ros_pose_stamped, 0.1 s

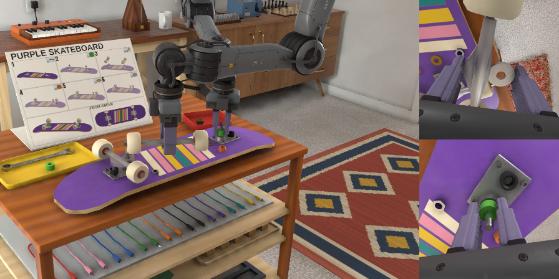R 167 4 817, 0 -1 -100, -73 69 0, 24. L 454 130 893, 0 0 -100, 49 87 0, 64. Base. Camera 1129 1054 1411, -60 -69 -40, -76 64 4
right_pose: {position: {x: 0.1668, y: 0.0044, z: 0.8174}, orientation: {x: 0.395, y: -0.919, z: 0.002, w: 0.002}}
right_gripper: {position: 0.0237}
left_pose: {position: {x: 0.4543, y: 0.1301, z: 0.8925}, orientation: {x: 0.252, y: 0.968, z: 0.001, w: 0.001}}
left_gripper: {position: 0.0638}
base: {forward: 0.0000, left: 0.0000, turn_left: 0.000}

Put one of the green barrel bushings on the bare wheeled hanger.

right_pose: {position: {x: 0.1671, y: 0.0046, z: 0.8130}, orientation: {x: 0.395, y: -0.919, z: 0.000, w: -0.002}}
right_gripper: {position: 0.0397}
left_pose: {position: {x: 0.4546, y: 0.1300, z: 0.8937}, orientation: {x: 0.252, y: 0.968, z: 0.001, w: 0.001}}
left_gripper: {position: 0.0538}
